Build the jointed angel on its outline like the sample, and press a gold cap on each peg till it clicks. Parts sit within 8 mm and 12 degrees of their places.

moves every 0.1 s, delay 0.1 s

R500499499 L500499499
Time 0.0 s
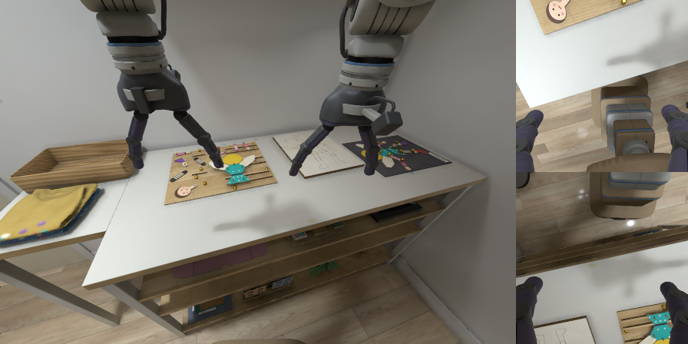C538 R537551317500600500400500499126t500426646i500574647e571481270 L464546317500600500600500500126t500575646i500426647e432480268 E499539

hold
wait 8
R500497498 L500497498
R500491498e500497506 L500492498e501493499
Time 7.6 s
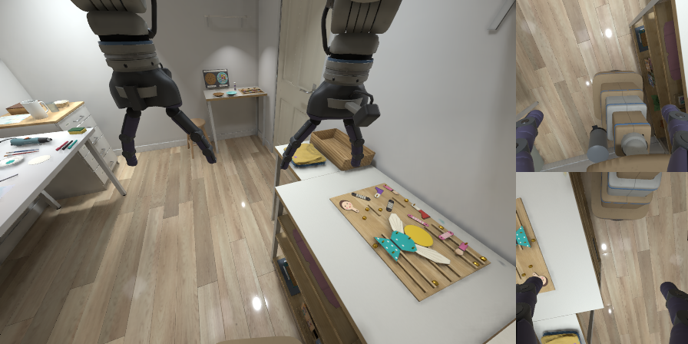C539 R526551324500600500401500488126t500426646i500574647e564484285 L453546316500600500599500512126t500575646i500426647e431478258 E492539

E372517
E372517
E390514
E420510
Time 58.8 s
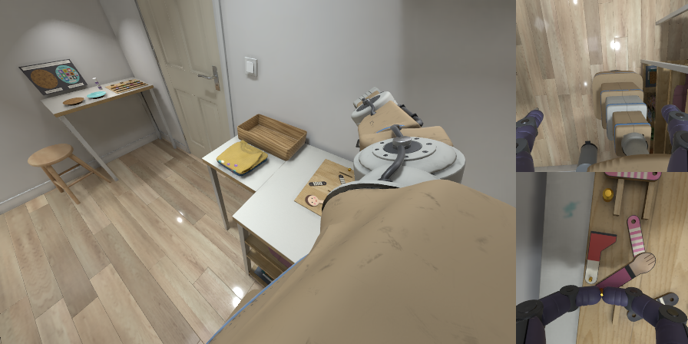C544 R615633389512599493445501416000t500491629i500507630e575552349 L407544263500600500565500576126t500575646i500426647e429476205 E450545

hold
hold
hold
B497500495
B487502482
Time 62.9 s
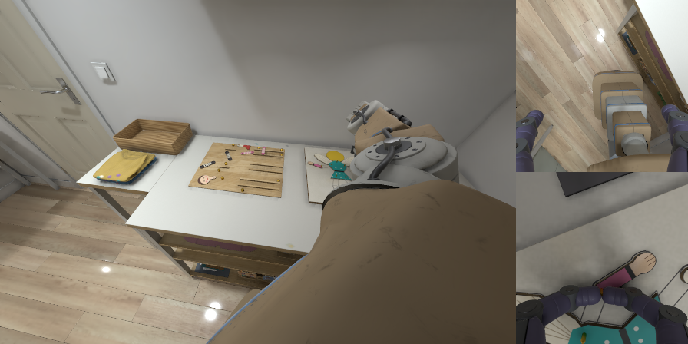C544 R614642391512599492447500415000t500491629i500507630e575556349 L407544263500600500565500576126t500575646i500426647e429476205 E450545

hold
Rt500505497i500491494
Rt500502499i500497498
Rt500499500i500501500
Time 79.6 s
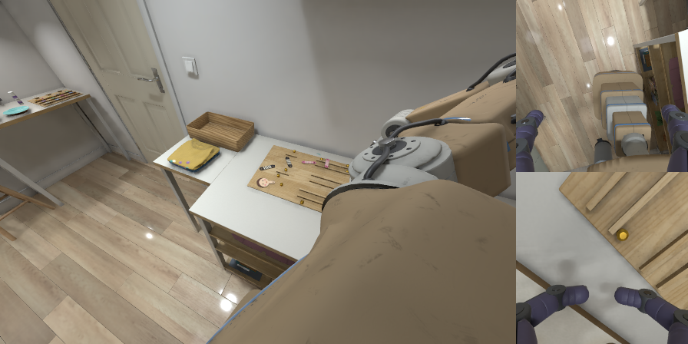C544 R596634354509600503468500595024t500479630i500520630e605522322 L407544263500600500565500576126t500575646i500426647e429476205 E450545

R453499525500500502500
R454499525
R453498526500500502500
R453498526499501502500
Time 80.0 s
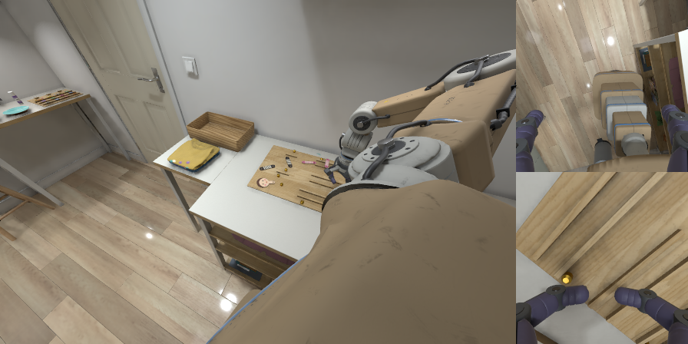C544 R576634366507600503468500595024t500479630i500520630e597531334 L407544263500600500565500576126t500575646i500426647e429476205 E450545

R453499525499501502500
R453499525
R453498526500500501500
R453498525500500502500
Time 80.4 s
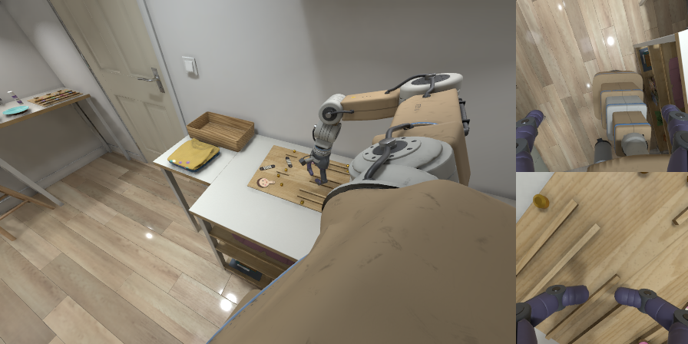C544 R555634378504600501469500595024t500479630i500520630e585543345 L407544263500600500565500576126t500575646i500426647e429476205 E450545

R454499524
R453499525500500501500e452514520
R453499525500500501500e447507518
R454497525501500501500e445499515
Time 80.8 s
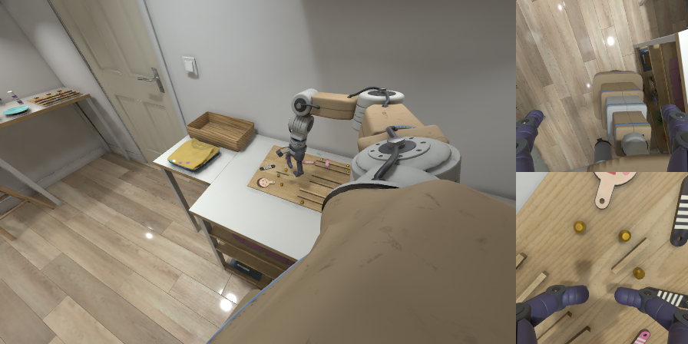C544 R535635389501600500470501595024t500479630i500520630e565549354 L407544263500600500565500576126t500575646i500426647e429476205 E450545

R455499524501500501500e439496512
R459500523e436496507
R470503517e444501500
R481505511e455505496
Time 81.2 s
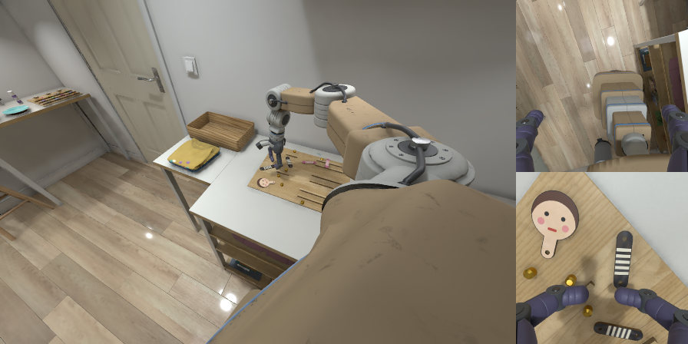C544 R518635398500600499469501595024t500479630i500520630e546548357 L407544262500600500565500576126t500575646i500426647e429476205 E450545

R492504505501501501500
hold
hold
hold
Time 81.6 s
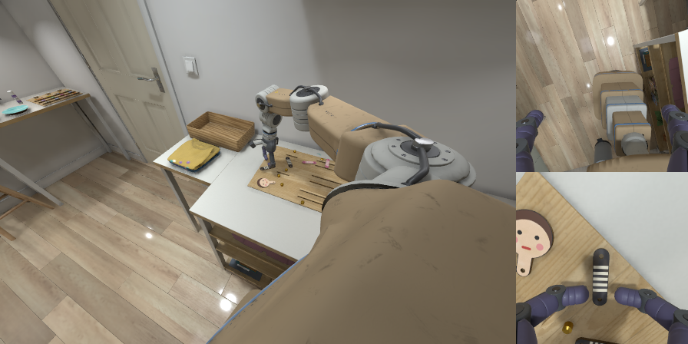C544 R513637402499600500470500595024t500479630i500520630e535549356 L407544262500600500565500576126t500575646i500426647e430476205 E450545

hold
hold
R501502496500500499500
R501506495
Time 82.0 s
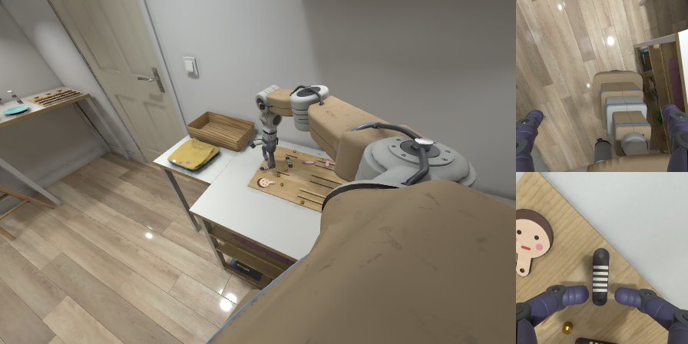C544 R513637402499600500470500595024t500479630i500520630e535549356 L407544262500600500565500576126t500575646i500426647e430476205 E450545

R501510495
R501512496
R501511497
R501508497
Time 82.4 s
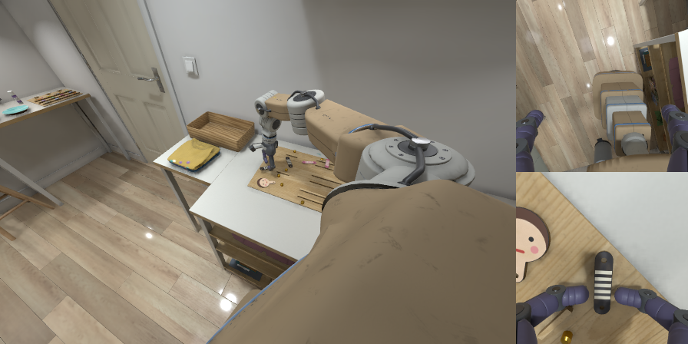C544 R513643402500600500470500595024t500479630i500520630e532553355 L407544263500600500565500576126t500575646i500426647e429476205 E450545

R500504497
hold
hold
hold
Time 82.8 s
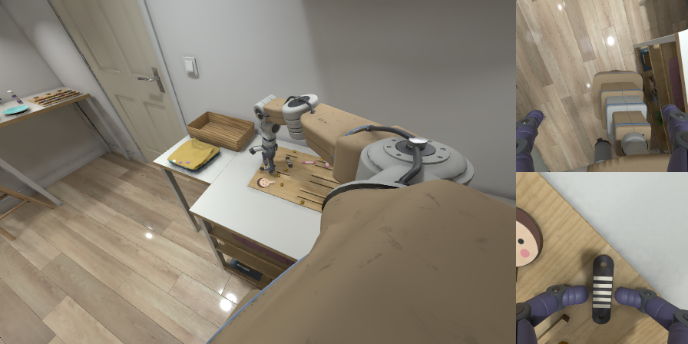C544 R513645402500600500470500595024t500479630i500520630e531554355 L407544262500600500565500576126t500575646i500426647e429476205 E450545

hold
Rt500506500i500495500
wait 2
Rt500503500i500495500
Rt500499500i500499500
Rt500504497i500490495
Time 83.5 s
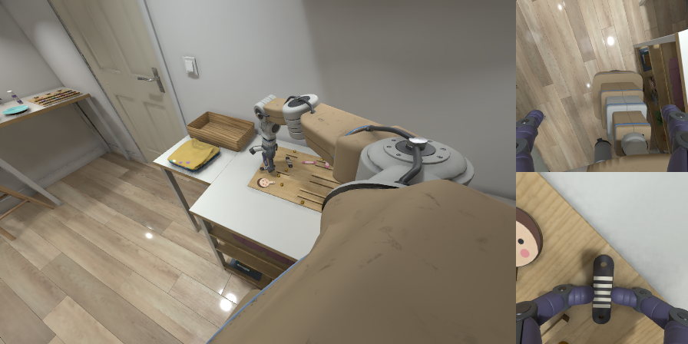C544 R513645402500600500470500595014t500484630i500515631e531554355 L407544263500600500565500576126t500575646i500426647e430476205 E450545

Rt500511493i500481488
Rt500512492i500481488
Rt500514492i500479487
Rt500514491i500478486
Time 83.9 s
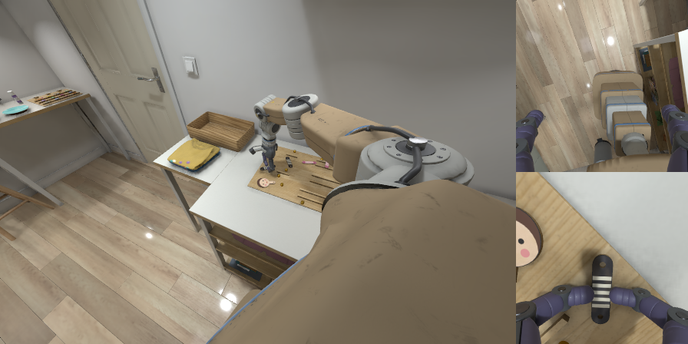C544 R513645402500600500470500595014t500484630i500515630e531554355 L407544263500600500565500576126t500575646i500426647e430476205 E450545

R501497497t500515491
hold
R501496497t500514491i500479487
Rt500513491i500480488
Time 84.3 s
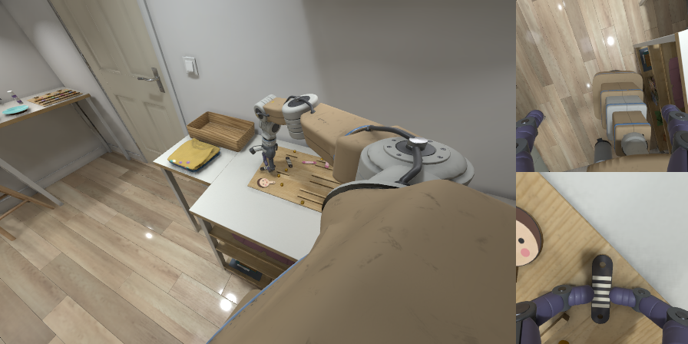C544 R513644402500600500470500595014t500484630i500515630e531554355 L407544263500600500565500576126t500575646i500426647e430476205 E450545

R501496496t500512492i500481489
Ri500482490
Rt500511493i500483491
Ri500484491
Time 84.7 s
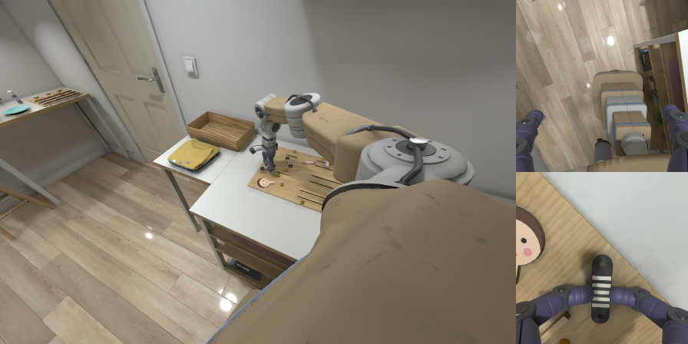C544 R513644402500600500470500595014t500484630i500515631e532553355 L407544262500600500565500576126t500575646i500426647e429476205 E450545

Rt500510493
Rt500510494i500485492
Rt500509494i500486492
R501494497
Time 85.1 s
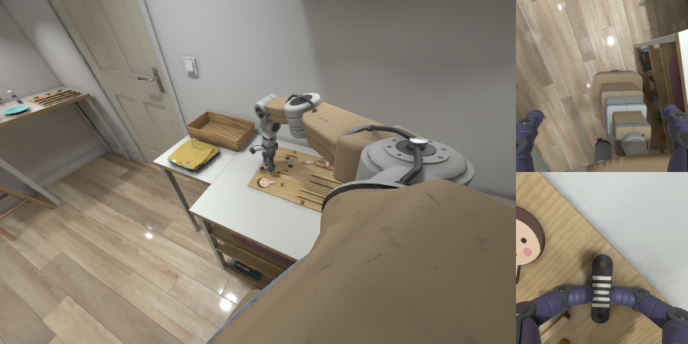C544 R513644402500600500470500595014t500484630i500515631e532553355 L407544262500600500565500576126t500575646i500426647e430476205 E450545

R501488497
R505481494500499500500
R514475490500498500500e535480506
R527478484500497500500e550478503
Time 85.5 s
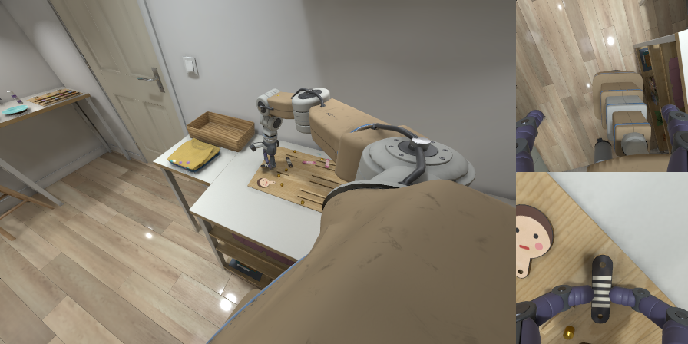C544 R515639401500600500469500595014t500484630i500515631e536551356 L407544262500600500565500576126t500575646i500426647e430476205 E450545

R541487476500496500500e559486499
R547495473499495500500e558494492
R549497472499495500500e553496489
R548498472499494500500
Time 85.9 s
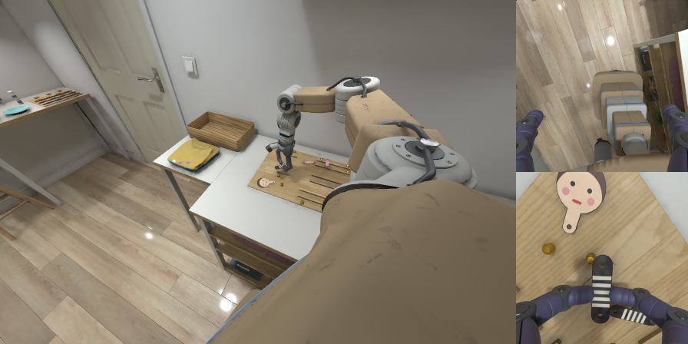C544 R535634390500600500463500593014t500484630i500515631e568543354 L407544262500600500565500576126t500575646i500426647e429476205 E450545

R548498474500493500500
R548499474499493500500
R548498474499493500500
R547498474499493500500
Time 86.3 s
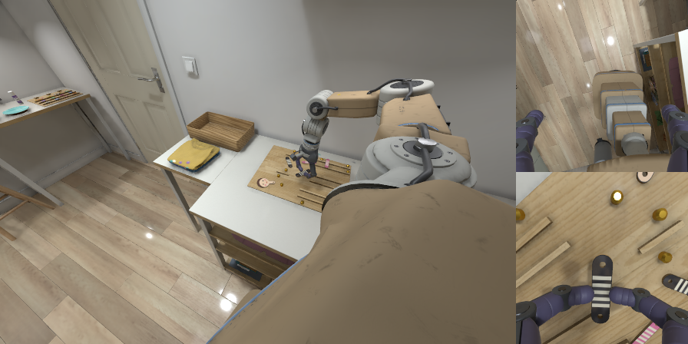C544 R555634380500600500453500589014t500484630i500515631e587542343 L407544263500600500565500576126t500575646i500426647e429476205 E450545

R549499474500492500500
R549499474500492500500
R550498473499492500500
R548498474499492500500e526496467
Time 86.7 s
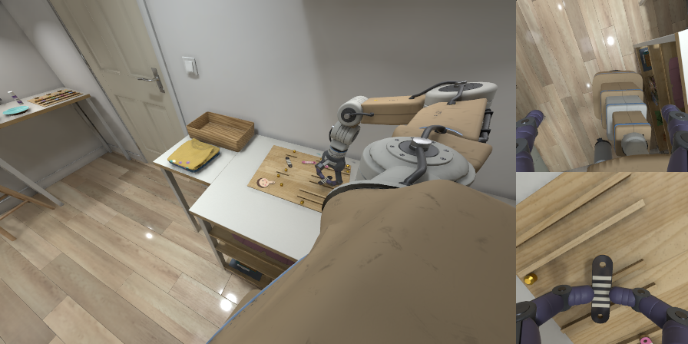C544 R576634369500600500443500582014t500484630i500515631e602538329 L407544263500600500565500576126t500575646i500426647e429476205 E450545

R549498474500492500500e523496465
R549499474500492500500
R549498474500492500500
R548498474500492500500
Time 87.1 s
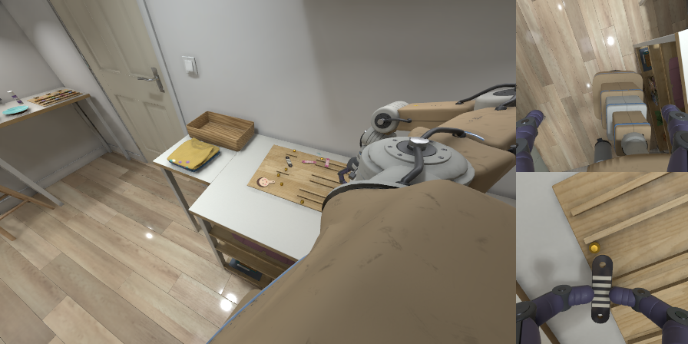C544 R595633359500600500435500576014t500484630i500515631e609535317 L407543263500600500565500576126t500575646i500426647e429476206 E450545

R549498474500492499500
R548498475500493499500
R548499474500493500500e507496477
R549499474500493500500
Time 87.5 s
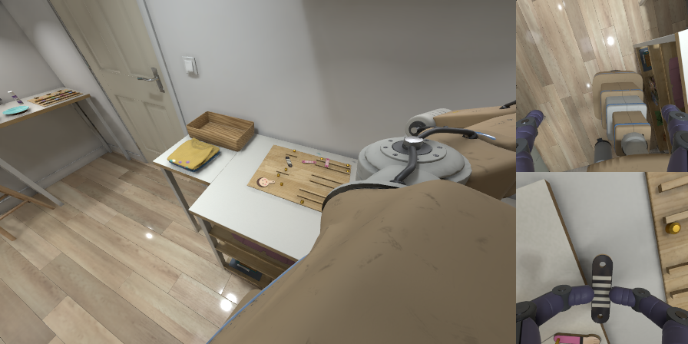C544 R618634347500600500426500567014t500484630i500515631e614531303 L407544263500600500565500576126t500575646i500426647e429476206 E450545

R549499474500494500500
R547499475500495500500
R546499475501495500500
R538502480501495499500
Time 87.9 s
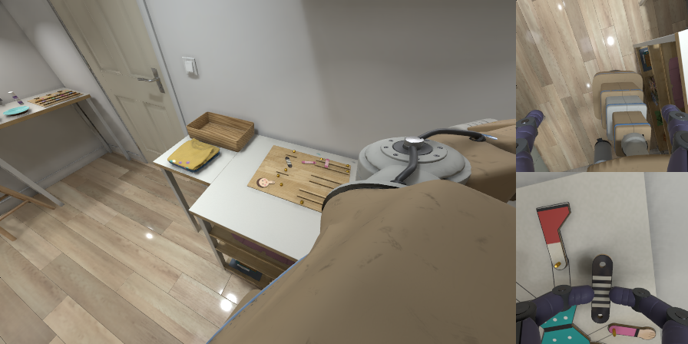C544 R639635336499600500420499561014t500484630i500515631e615531298 L407544263500600500565500576126t500575646i500426647e428476206 E450545

R527506486500496499500e501512501
R514506492
R505502496500499499500
hold
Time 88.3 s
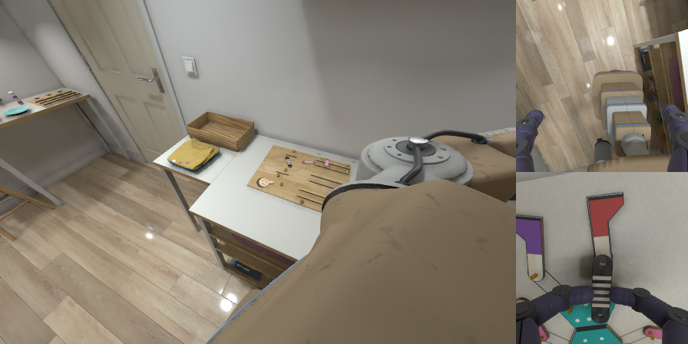C544 R646637332500600500418500557014t500484630i500515631e615534298 L407544263500600500565500576126t500575646i500426647e428476206 E450545

hold
hold
R499500500
R499502501500501500500
